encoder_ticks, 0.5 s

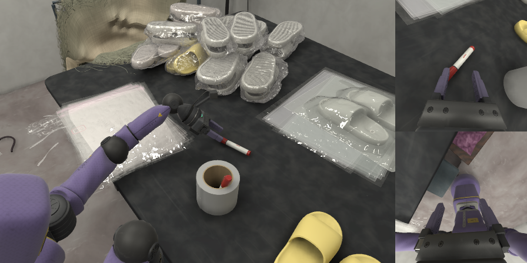R joints 142 6 -78 67 -64 115 -110, 393 15 135, 0 0 -100, 0 -100 0, 68. L joints 107 76 -53 43 -83 69 -29, 481 534 55, 81 -3 -58, 7 -99 15, 44. Torso joints 50. Camera 518 -190 744, -11 72 -69, 99 13 -1
3665,2120,1164,2813,1323,3359,801,68,3271,2910,1440,2539,1108,2835,1718,44,50

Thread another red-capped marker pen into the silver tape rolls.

3665,2120,1164,2812,1323,3360,801,68,3241,2903,1449,2475,1128,2795,1552,43,50
